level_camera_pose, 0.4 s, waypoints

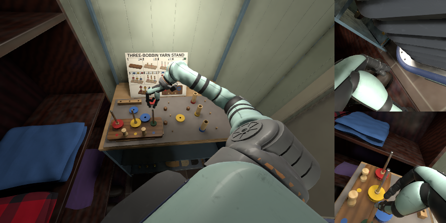R -59 422 377, -7 93 -37, -99 -1 17, 0, tips 13 30 105, 13 51 106, 6 36 63. L -211 968 -208, 4 96 -28, 13 -28 -95, 81, tips 13 10 103, 18 -89 104, 3 -90 105. Base. Head -36 48. Camera 1434, 3 77 63, 100 -4 0
R485605344493593463401499517000t500500500i500500500m500500500 L447742198504596472513472405081t500500500i500500500m500500500 B500500500 E500500

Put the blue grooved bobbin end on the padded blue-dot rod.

R484608346492590458401499517009t500491500i500506500
